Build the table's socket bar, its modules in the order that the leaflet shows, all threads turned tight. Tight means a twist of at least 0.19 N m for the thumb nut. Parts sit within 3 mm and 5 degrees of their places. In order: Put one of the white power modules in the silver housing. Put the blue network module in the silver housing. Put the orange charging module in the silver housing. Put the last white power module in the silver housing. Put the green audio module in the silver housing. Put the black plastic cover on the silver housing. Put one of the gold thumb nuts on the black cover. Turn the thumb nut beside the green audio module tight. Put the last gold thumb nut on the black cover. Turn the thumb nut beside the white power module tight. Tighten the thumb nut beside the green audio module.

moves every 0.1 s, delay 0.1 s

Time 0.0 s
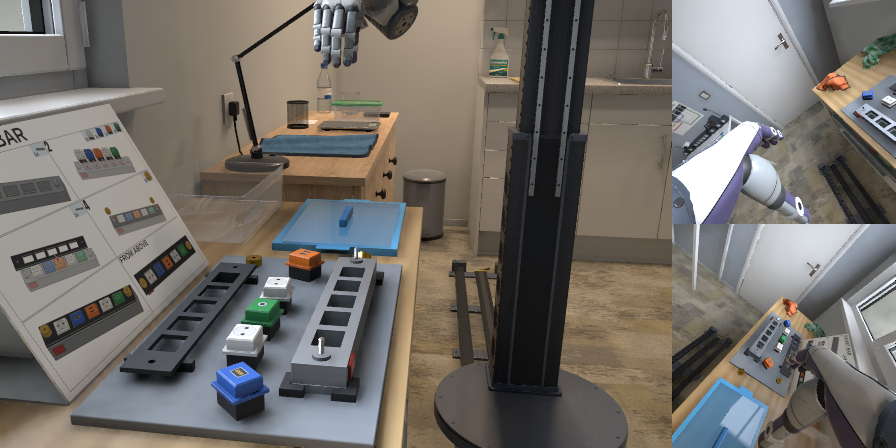C517 R505506534500600500484500401096t515488623i521606624m504606625r487607622l472604602e531484631 L574481444500600500516500599096t515512623i521394624m504394625r487393622l472396602e660418483

hold
R500502500 L500502500
R500508500e500508500 L500508500e500508500
R500517500e500517500 L500517500e500517500
R500525500e501524500 L500526500e500525500
R500529500e502525501 L500529499e500527500
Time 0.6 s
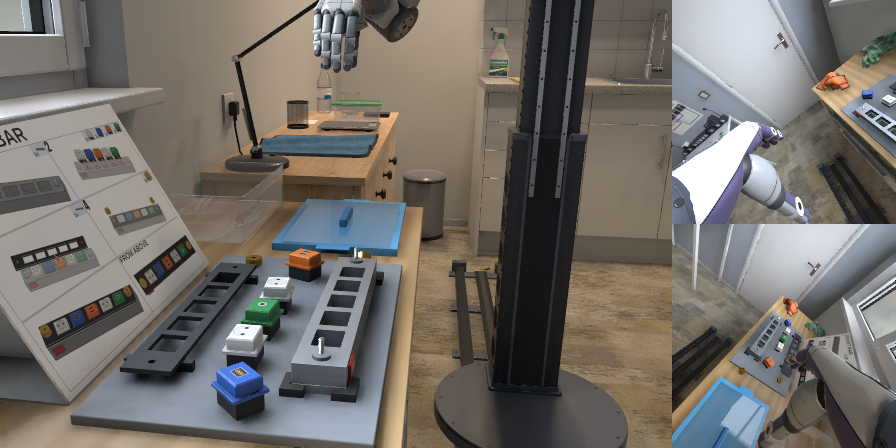C517 R505509534500600500484500401096t515488623i521606624m504606625r487607622l472604602e531486631 L574484444500600500516500599096t515512623i521394624m504394625r487393622l472396602e660421483

R500529500e502525501 L500528500e500527500
R500526500e501525500 L500526500e500526500
R500523500e500524500 L500523500e500524500
R500524500e500524500 L500524500e500524500
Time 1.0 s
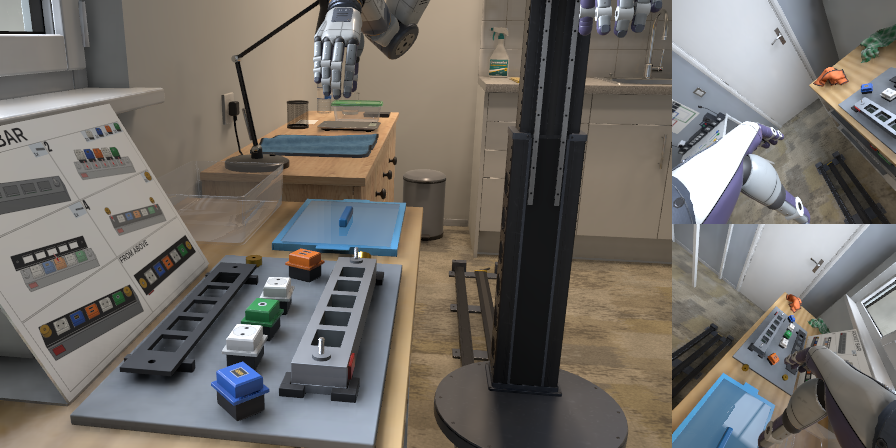C517 R505520534500600500484500401096t515488623i521606624m504606625r487607622l472604602e532496632 L574495444500600500516500599096t515512623i521394624m504394625r487393622l472396602e659431483

R500523500e499524500 L500523500e500523500
R500521500e498524499 L500521500e500522500
R500514500e496521499 L500515500e501517500
R500507500
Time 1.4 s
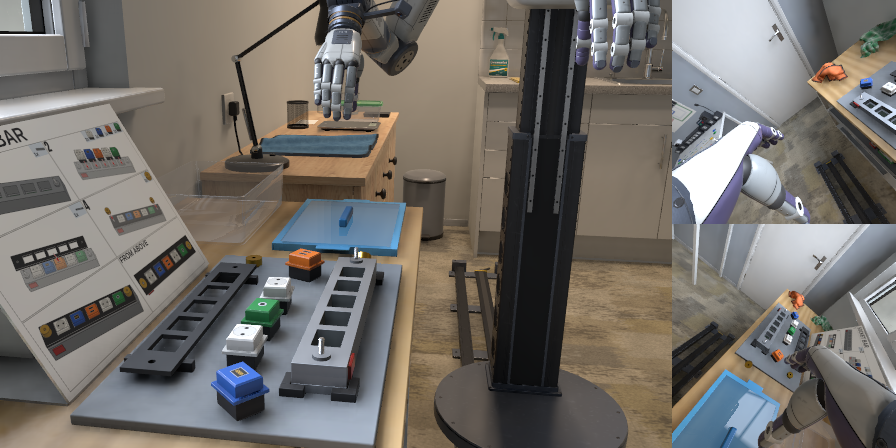C517 R505529534500600500484500401096t515488623i521606624m504606625r487607622l472604602e531505632 L574504444500600500516500599096t515512623i521394624m504394625r487393622l472396602e659440483

hold
R500500500
hold
hold
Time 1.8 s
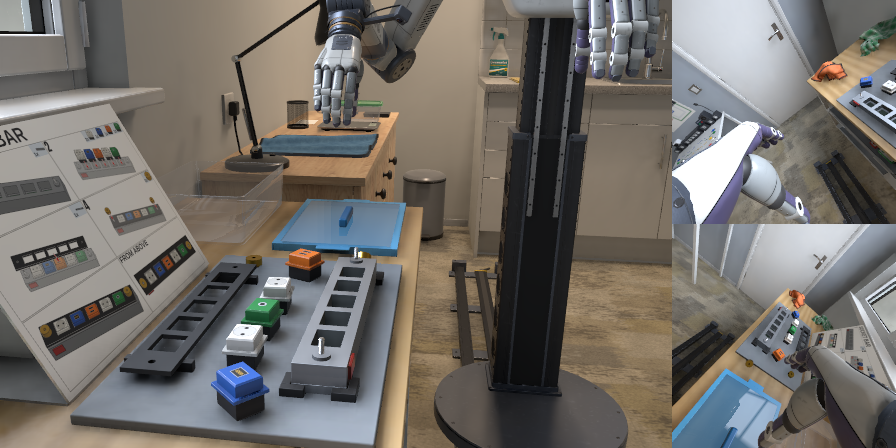C517 R505530534500600500484500401096t515488623i521606624m504606625r487607622l472604602e531508631 L574505444500600500516500599096t515512623i521394624m504394625r487393622l472396602e660442483

hold
B501500498
B504500493
B508500485
B512500478
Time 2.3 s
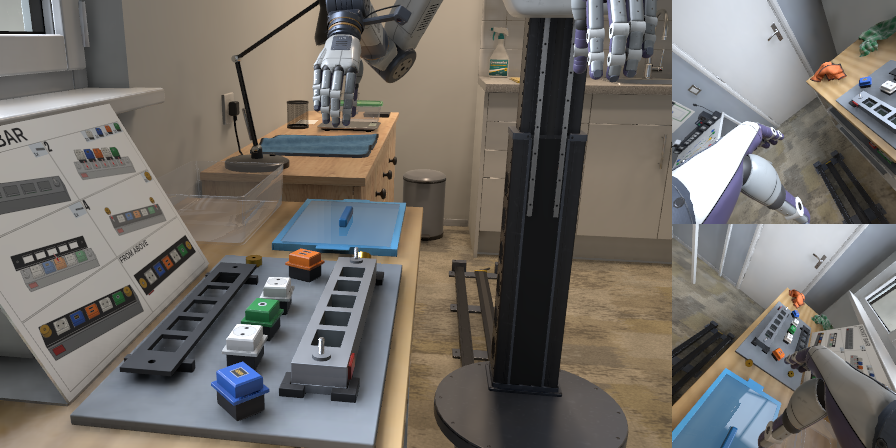C517 R504530534500600500483500401096t515488623i521606624m504606625r487607622l472604602e531508631 L573505444500600500516500599096t515512623i521394624m504394625r487393622l472396602e659442482

B516500471
B520501464
B524502458
B528502451
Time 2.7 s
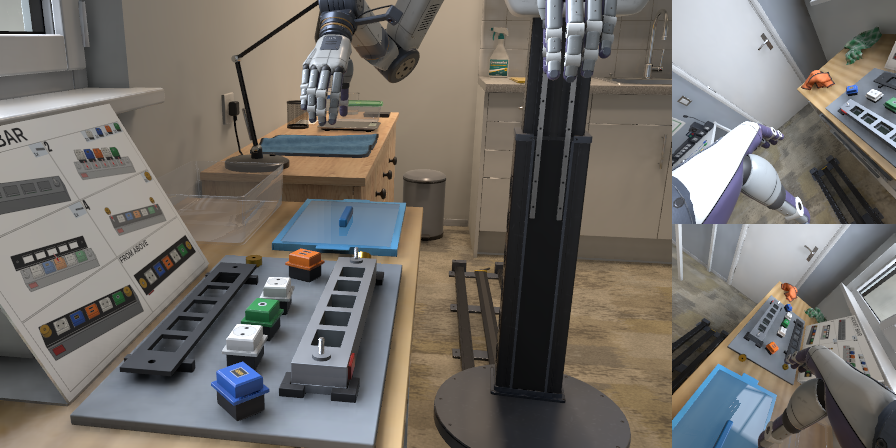C517 R498531538500600500474500403096t515488623i521606624m504606625r487607622l472604602e534508632 L558506441500600500526500597096t515512623i521394624m504394625r487393622l472396602e644442470

B532504445
B536506440
B541508435
B545511430
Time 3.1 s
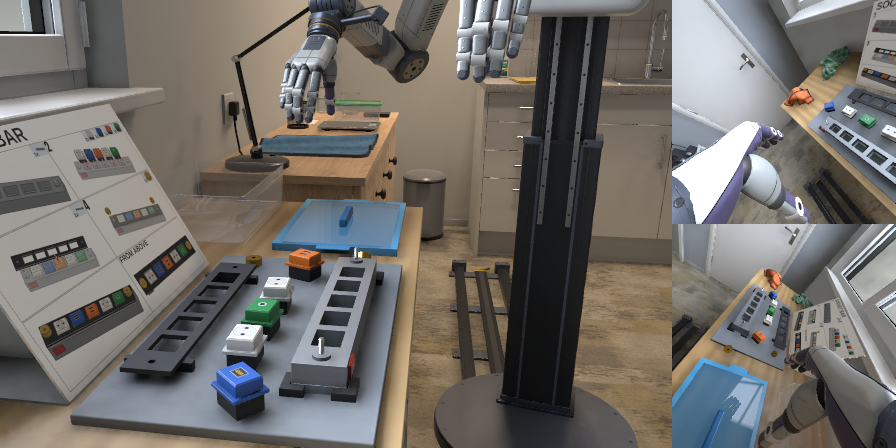C517 R491530543500600500461500408096t515488623i521606624m504606625r487607622l472604602e539508632 L536506439500600500539500592096t515512623i521394624m504394625r487393622l472396602e629442457

B547515426
B550518422
B552521419
B554526415
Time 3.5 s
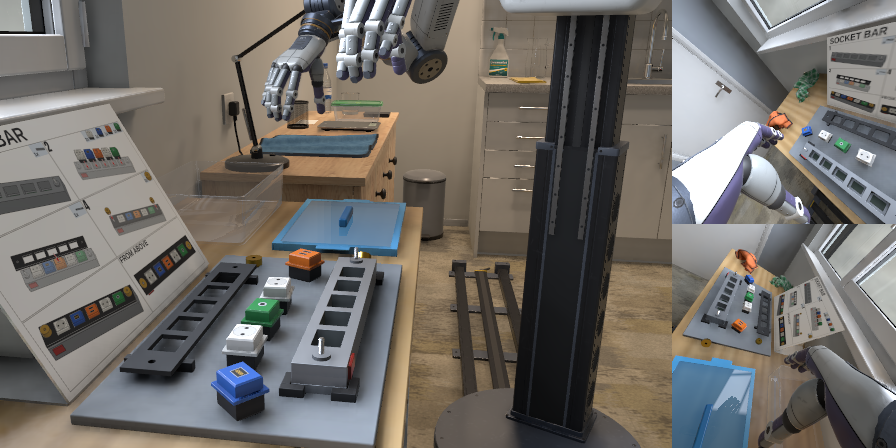C517 R483530551500600500440500420096t515488623i521606624m504606625r487607622l472604602e553508624 L503506439500600500560500580096t515512623i521394624m504394625r487393622l472396602e592442432

B554531414
B553535413
B551539413
B550542411
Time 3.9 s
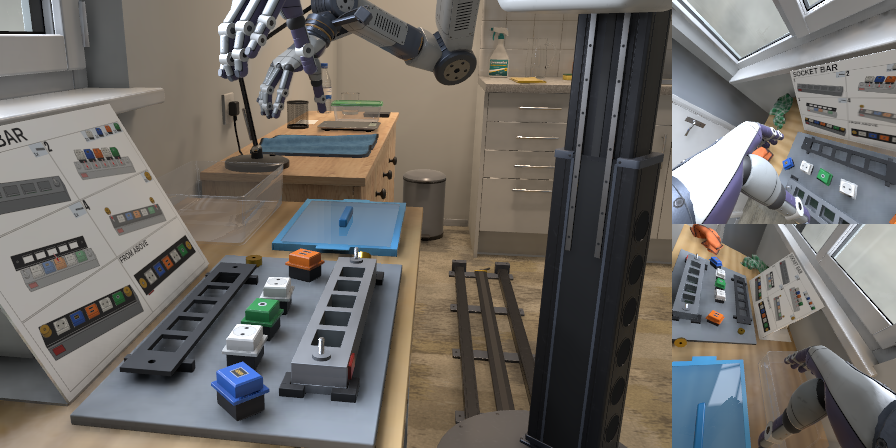C517 R482531556500600500424500435096t515488623i521606624m504606625r487607622l472604602e566508614 L477506443500600500576500565096t515512623i521394624m504394625r487393622l472396602e568442418

B547545412
B541547414
B538548415
B534547418
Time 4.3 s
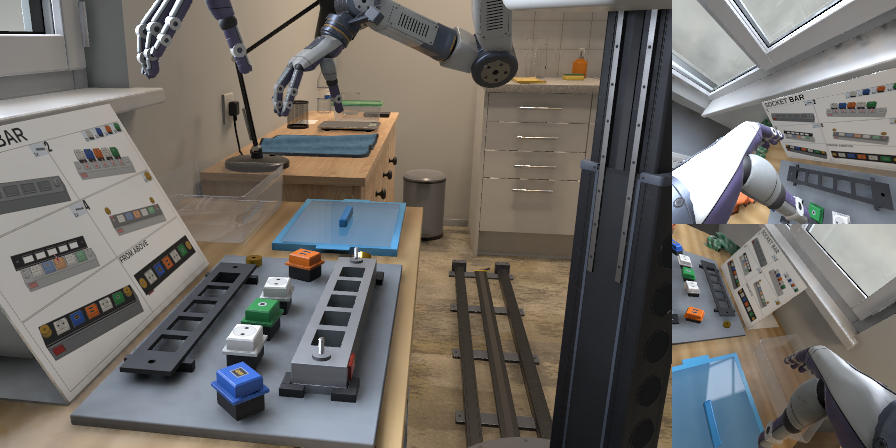C517 R491531561500600500409500459096t515488623i521606624m504606625r487607622l472604602e589508590 L453506454500600500591500541096t515512623i521394624m504394625r487393622l472396602e530442403

B529548420
B524547422
B520544427
B516541433
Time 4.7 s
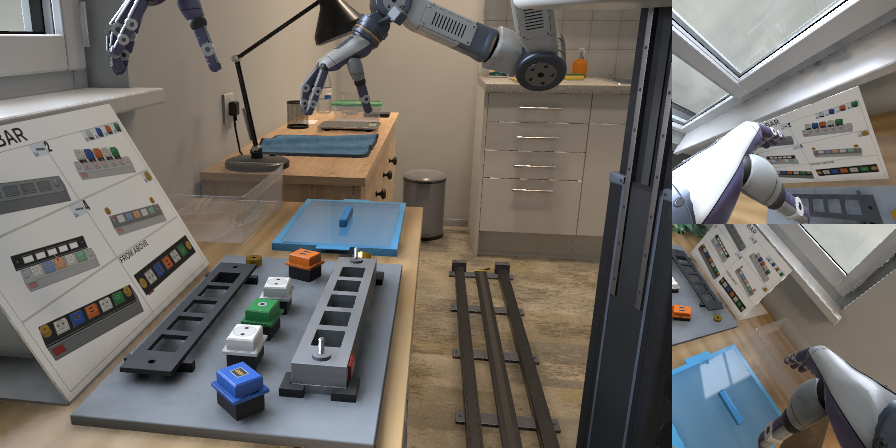C517 R503531562500600500402500479096t515488623i521606624m504606625r487607622l472604602e603508574 L444506465500600500598500521096t515512623i521394624m504394625r487393622l472396602e512442400

B513539436
B510535442
B507532446
B505527453
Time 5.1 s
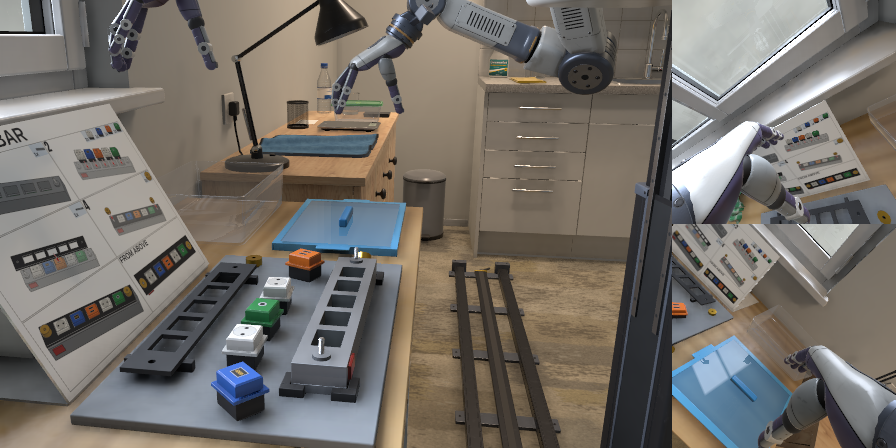C517 R517531562500600500400500498096t515488623i521606624m504606625r487607622l472604602e618508554 L442506477500600500600500502096t515512623i521394624m504394625r487393622l472396602e496442401

B504523460
B502519466
B501515474
B501511480
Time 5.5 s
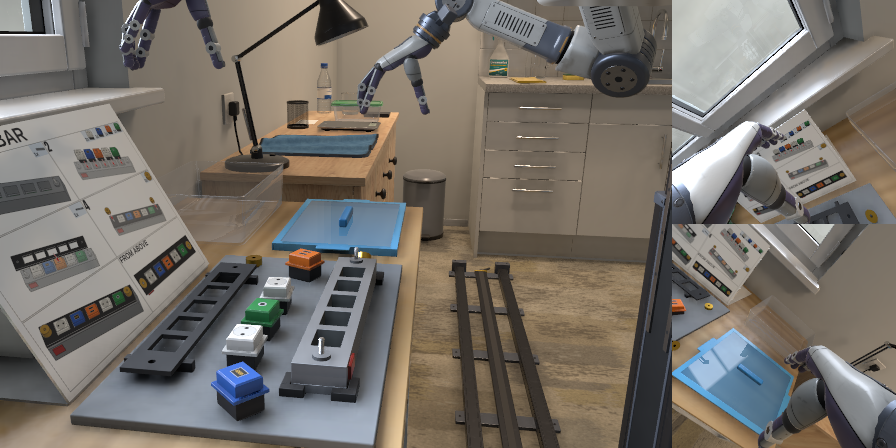C517 R530531561500600500401500511096t515488623i521606624m504606625r487607622l472604602e629508539 L443506487500600500599500489096t515512623i521394624m504394625r487393622l472396602e487442404

B500507487
hold
hold
hold
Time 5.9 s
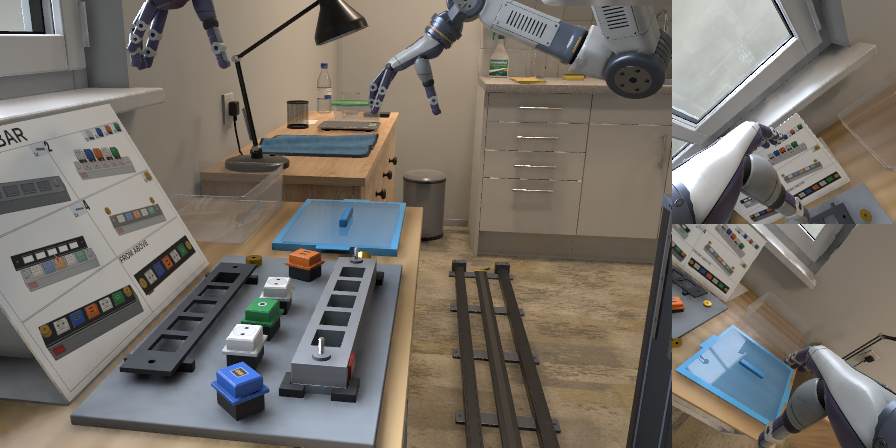C517 R533530560500600500401500514096t515488623i521606624m504606625r487607622l472604602e631508536 L444506489500600500599500486096t515512623i521394624m504394625r487393622l472396602e485442405

hold
hold
hold
hold
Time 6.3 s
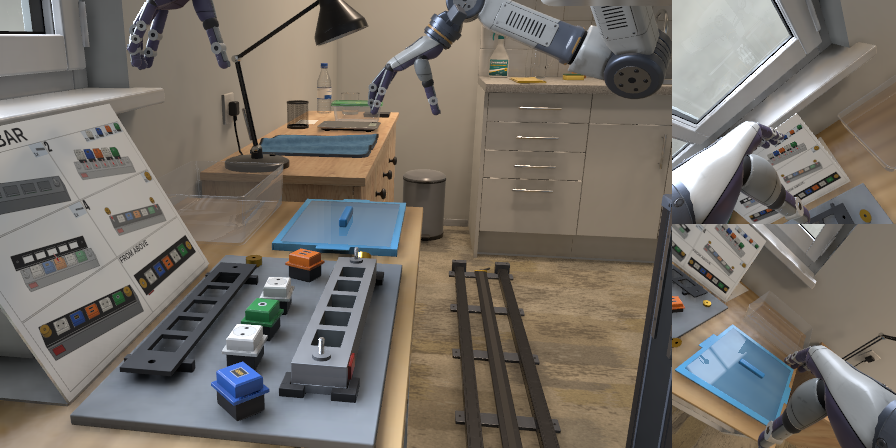C517 R533531560500600500401500514096t515488623i521606624m504606625r487607622l472604602e631508536 L444506489500600500599500486096t515512623i521394624m504394625r487393622l472396602e485442405

Li501500500r500507501l500501500
Li502500500m501500500r500533498l502518507
Lm502500500r502561474l505549500
Li502500500r502554453l507562474
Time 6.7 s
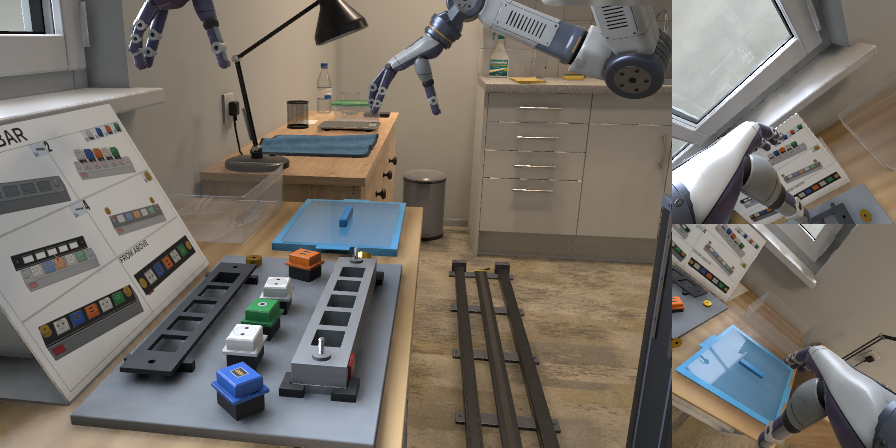C517 R533531560500600500401500514096t515488623i521606624m504606625r487607622l472604602e631508536 L444506489500600500599500486096t515512623i522395624m504394625r487406623l472401605e485442405

Lr504529453l505542454
Lr502506474l503513462
Lr500501491l501500483
Lr500500495l501500494
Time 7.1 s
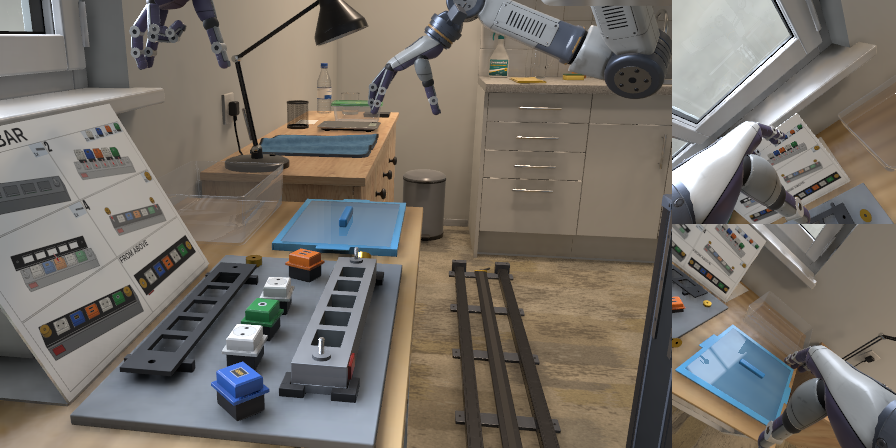C517 R533531560500600500401500514096t515488623i521606624m504606625r487607622l472604602e631508536 L444506489500600500599500486096t515512623i524395624m506394625r490460571l478461564e485442405

L501502497t500490501i500514501m500511500l500500496
L504506489t500488501i500515501m500512500r500499497
L508512479t500486501i500512500m500512500
L511517470t500488500i500511500m500512500
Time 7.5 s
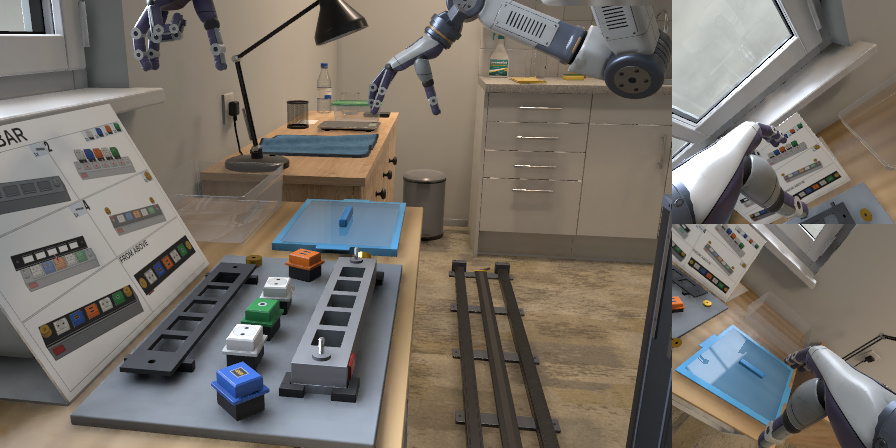C517 R533531560500600500401500514096t515488623i521606624m504606625r487607622l472604602e631508536 L445507487500600500599500486080t515502624i524409626m506404625r490460566l479461560e485443401

L513521462t500487500i500512500m500512500
L515524456t500488500i500512500m500512500e501507459
L516525453t500490500i500505500m500506500e503505458
L517527452t500497500i500503500m500505500
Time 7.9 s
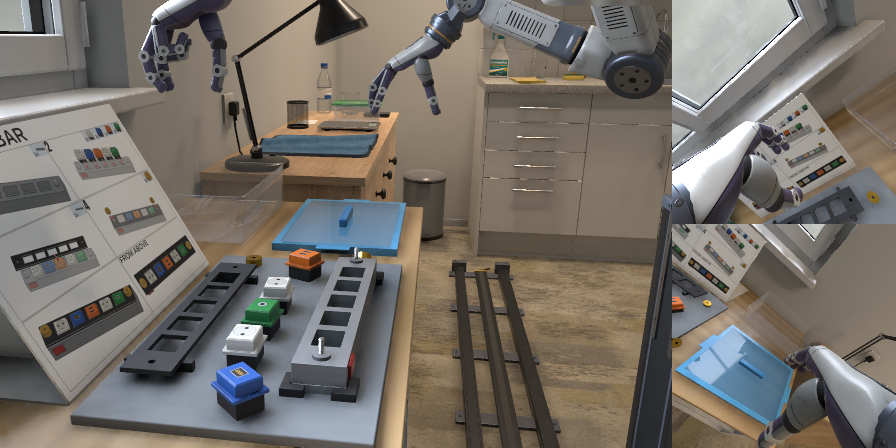C517 R533531560500600500401500514096t515488623i521606624m504606625r487607622l472604602e631508536 L449514475500600500599500486054t515488624i524421626m506417625r490460566l479461559e485445390

L517527452500501500500t500498500m500504500
L518527452t500497500i500503500
L517526452t500498500i500501500e513510456
L517526452e514508460
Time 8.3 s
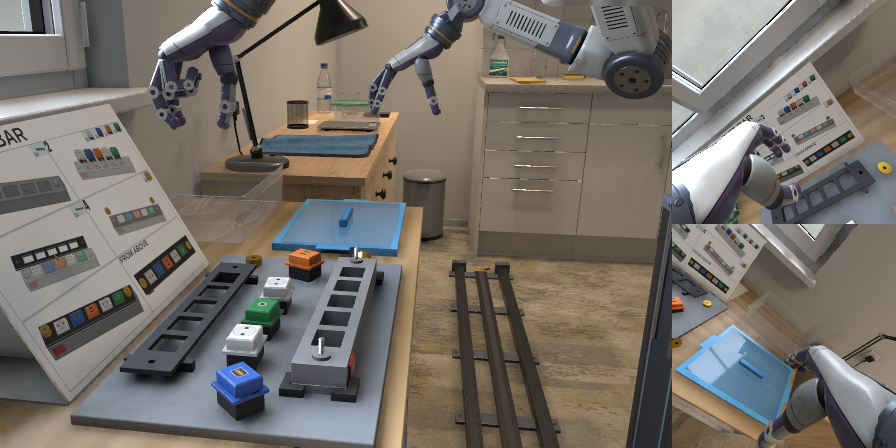C517 R533531560500600500401500514096t515488623i521606624m504606625r487607622l472604602e631508536 L456524456499600500599501485045t515483624i524424626m506423625r490460566l479461559e488449373

L517526453i500499500
L517527452
L516526453
L516527452e523508462
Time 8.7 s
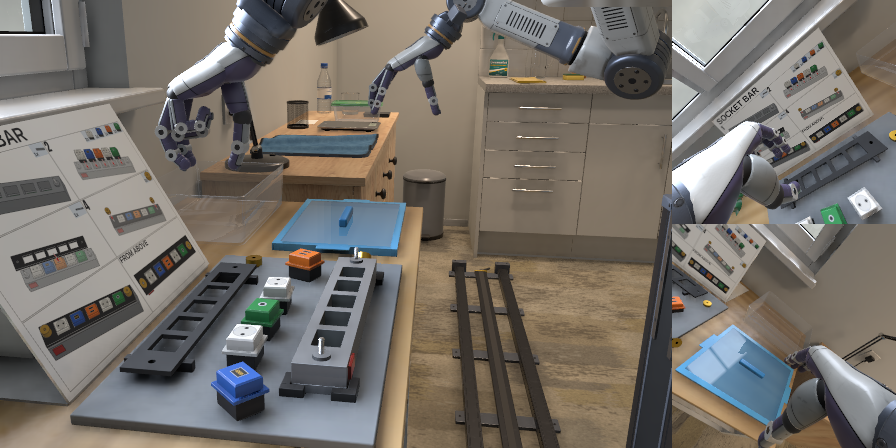C517 R533531560500600500401500514096t515488623i521606624m504606625r487607622l472604602e631508536 L463535436499600500599501485043t515482625i524424626m506424625r490460566l479461559e496454354

L516527455500501499500
L515526460
L513527466
L509526475
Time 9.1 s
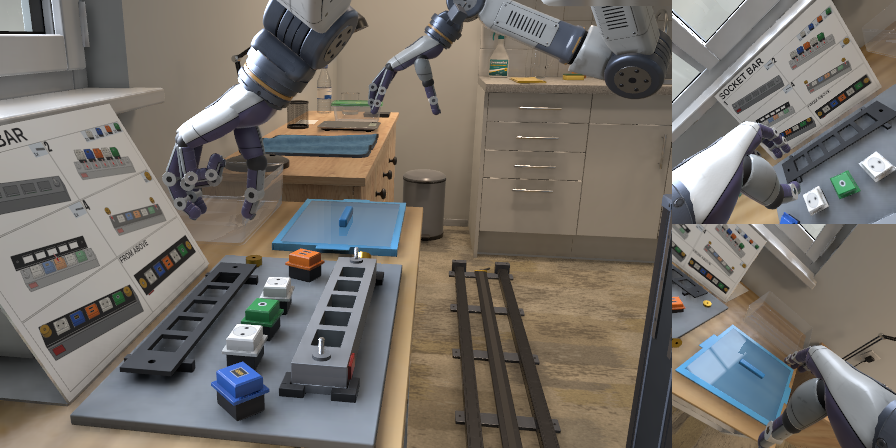C517 R533531560500600500401500514096t515488623i521606624m504606625r487607622l472604602e631508536 L469545420500600500599500484043t515482625i524424626m506424625r490460566l479461559e505457342

L506524483
L502520491e502508501
L501514497
L500507500
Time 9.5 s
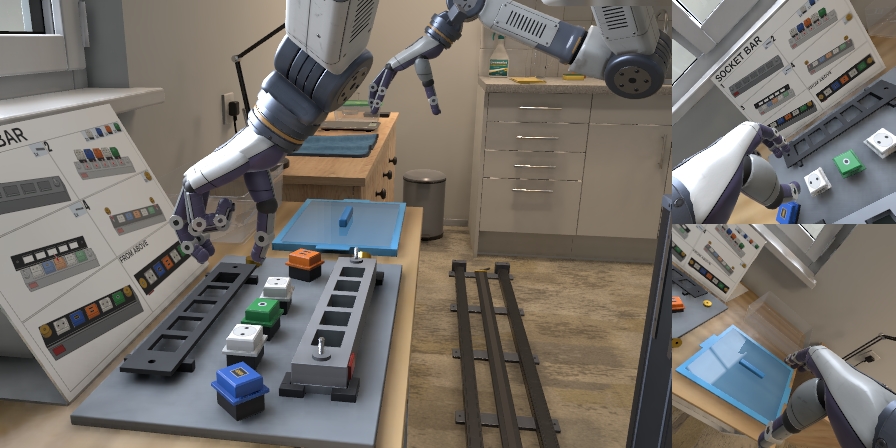C517 R533530560500600500401500514096t515488623i521606624m504606625r487607622l472604602e631508536 L471554413500600500599500484043t515482625i524424626m506424625r490460566l479461559e507460340

L500503501
hold
hold
hold
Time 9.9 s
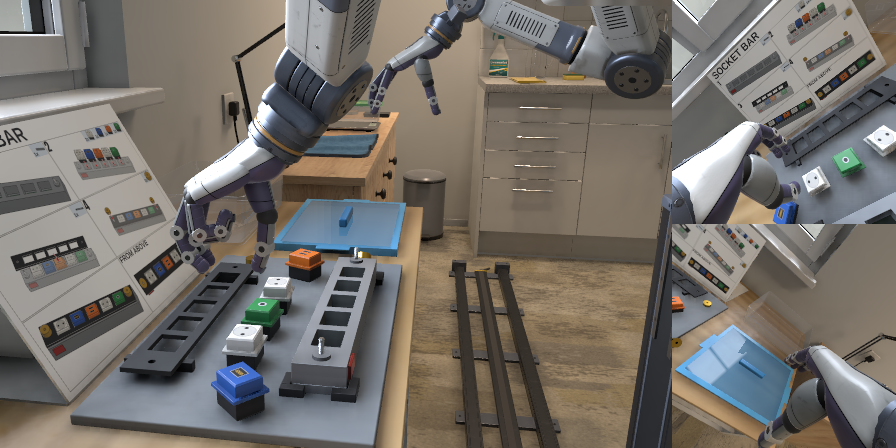C517 R533531560500600500401500514096t515488623i521606624m504606625r487607622l472604602e631508536 L471555414500600500599500484043t515482625i524424626m506424625r490460566l479461559e507461341

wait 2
L502509500t500497500i500502500m500501500
L504520500t500493499i499504499m500504499r500500498l500500499
L507532501t500497500i500502500m500502500r500501500l501500500
L506536501t500501500r500500501e499522511
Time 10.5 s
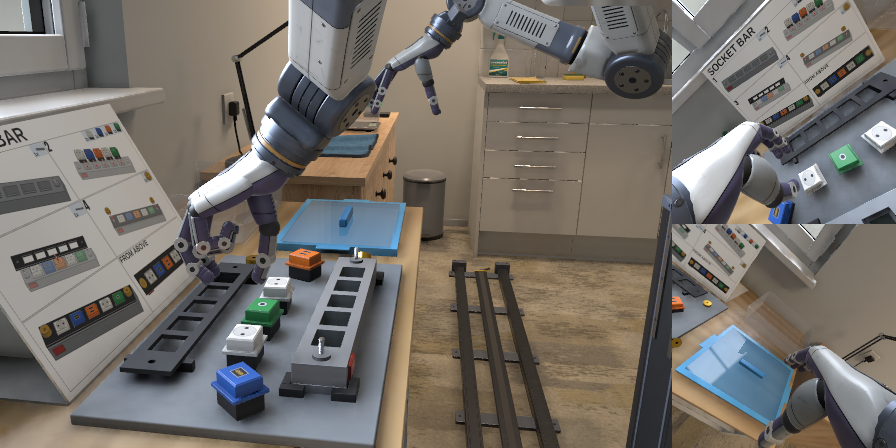C517 R533531560500600500401500514096t515488623i521606624m504606625r487607622l472604602e631508536 L472559414500600500599500484036t515478624i523427625m506426625r490460565l478461559e507463341

L506536502i500499500r500500501l500500501e499522512
L504532501e499519511
L503526501t500501500e500516509
L501519500
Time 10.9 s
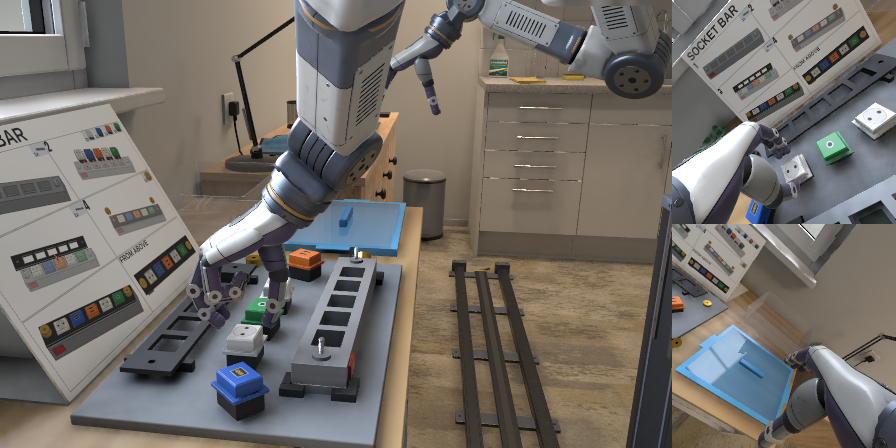C517 R533531560500600500401500514096t515488623i521606624m504606625r487607622l472604602e631508536 L474574414500600500599500484039t515480624i523426625m506426625r490460566l478461560e506472346

L501511500
hold
hold
hold
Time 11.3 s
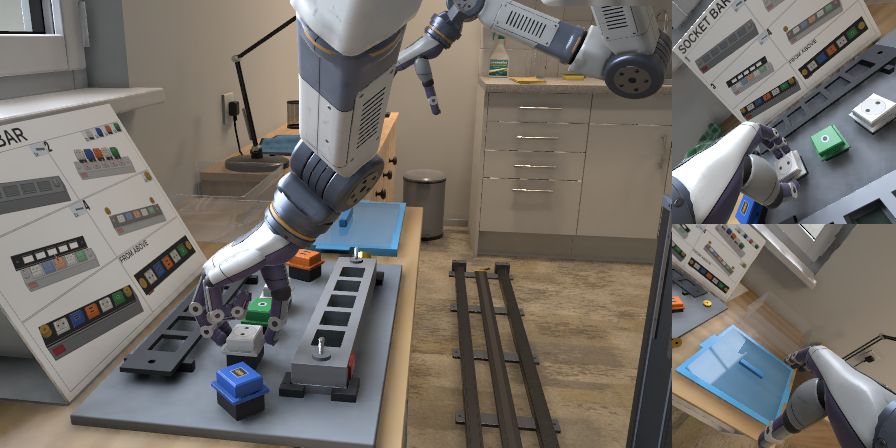C517 R533531560500600500401500514096t515488623i521606624m504606625r487607622l472604602e631508536 L474576414500600500599500484039t515480624i523426625m506426625r490460566l478461560e507474347

Lt500495500i500504500m501505500
hold
Lt500495500i500504500m500505500
Lt500496500i500504500m500505500
Lt500496500i500504500m500501500
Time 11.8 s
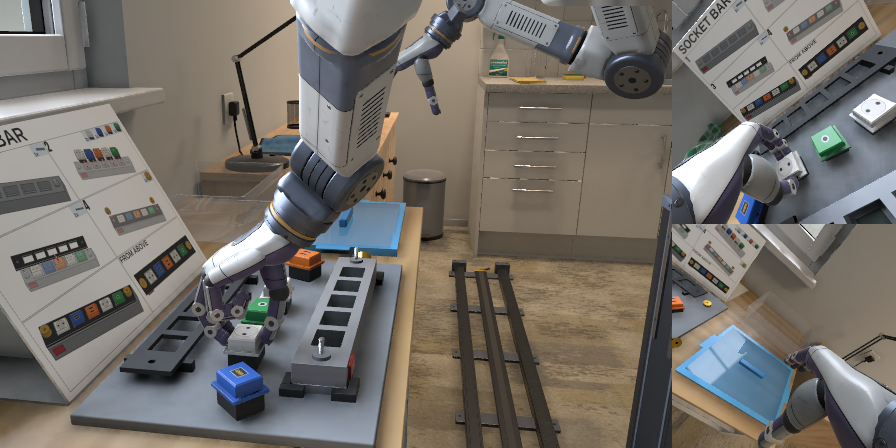C517 R533531560500600500401500514096t515488623i521606624m504606625r487607622l472604602e631508536 L474576414500600500599500484030t515476624i523430625m506431626r490460566l478461560e507474347

Lt500501500i500504500
Lt500496499i500501500m500503499
Lt501489497i500503499m500507498r500500498l501500498
Lt501482495i499506498m499509497r500500497
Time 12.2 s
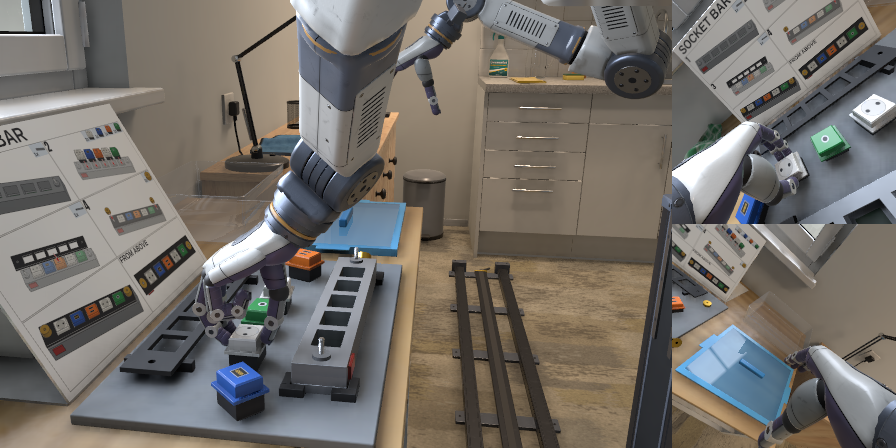C517 R533531560500600500401500514096t515488623i521606624m504606625r487607622l472604602e631508536 L474576414500600500599500484028t515475624i524432625m507431626r490460566l478461560e507474347

Li499507498m499510496r500500497l501500497
L500499500m499511496r500500497
L500492500t502484496r500500497l501500497
L500483500i499508498m500509497r500500497
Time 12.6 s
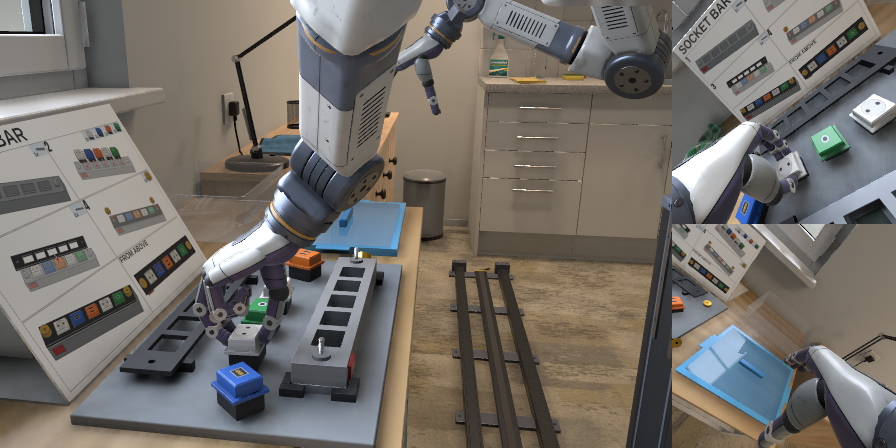C517 R533531560500600500401500514096t515488623i521606624m504606625r487607622l472604602e631508536 L474576414500600500599500484026t515473624i523432625m506432625r490460562l479461557e507474347

L501472500r500500497l500500498
L504465500r500500497l500500498e501480488
L518464499e504481486
L533470499r500499498l500499498e508487485
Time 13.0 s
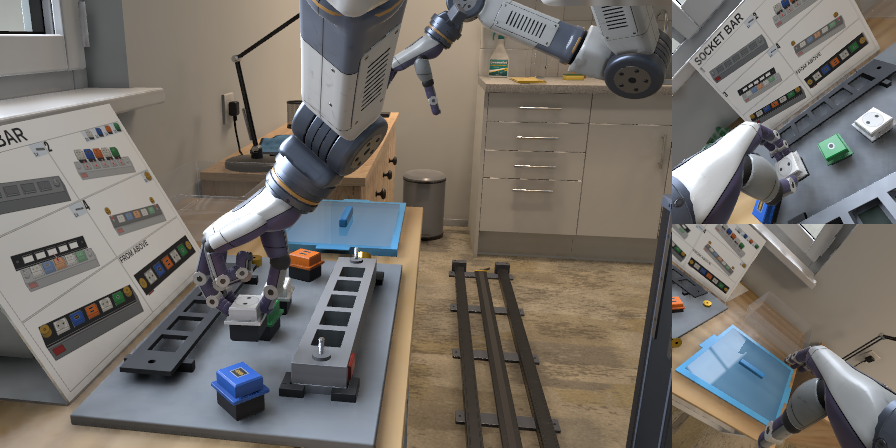C517 R533531560500600500401500514096t515488623i521606624m504606625r487607622l472604602e631508536 L475565414500600500599500484026t515474624i523432625m506433625r491460559l479461554e507469344

L545483498e511498486
L546495499e511507491
L540506498500501500500r499499499l500499499e509512496
L530512499
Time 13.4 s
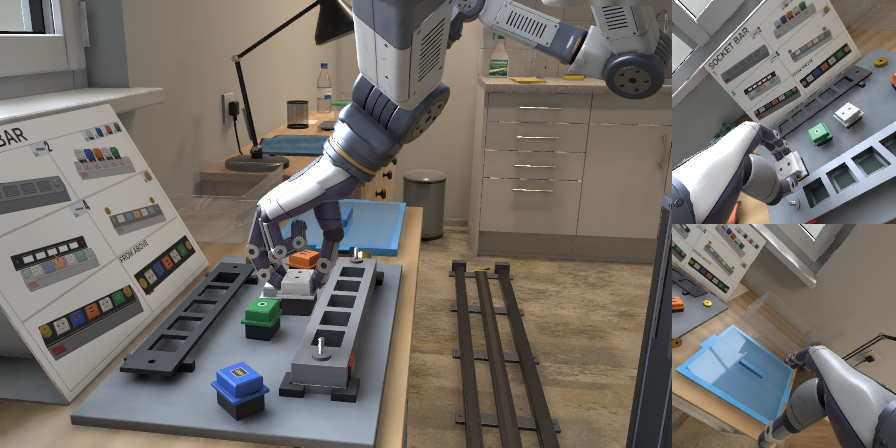C517 R533531560500600500401500514096t515488623i521606624m504606625r487607622l472604602e631508536 L491560414500600500599500484026t515474624i523432625m506433625r491459557l479460552e511467339

L517516499
L509516500t501484496r500498499l500499499
L502511500
hold
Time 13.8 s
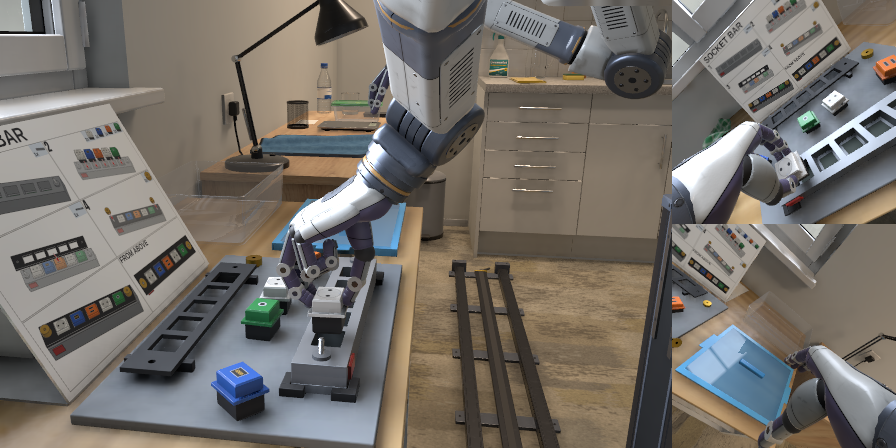C517 R533531560500600500401500514096t515488623i521606624m504606625r487607622l472604602e631508536 L497565413500600500599500484026t515474624i523432625m506433625r490458556l478458551e513472339

hold
L500500500
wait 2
L500501500499500501500
L500503501
L500506501499501502500
